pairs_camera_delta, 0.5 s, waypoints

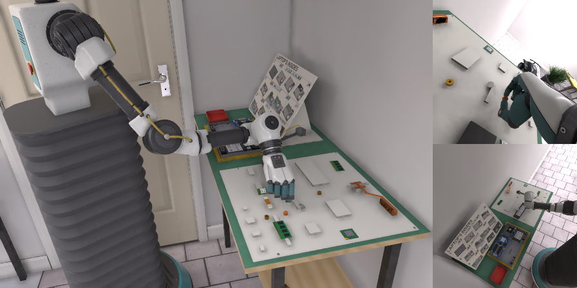R 199 163 1010, 9 91 40, 18 38 -91, 2, tips 17 34 106, 18 58 107, 7 44 69, -10 41 61, -21 40 55. Base. Camera 642, -7 -89 -46

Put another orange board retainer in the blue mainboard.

position x=-12 y=-70 z=+76 rotation rx=+0.6 ry=-10.5 rz=-5.1 grip=-2 thumb thumb_x=+0 thumb_y=+1 thumb_z=+0 index index_x=+0 index_y=-2 index_z=+0 middle middle_x=+0 middle_y=+0 middle_z=+0 ring ring_x=+0 ring_y=+0 ring_z=+0 little little_x=+0 little_y=+0 little_z=+0
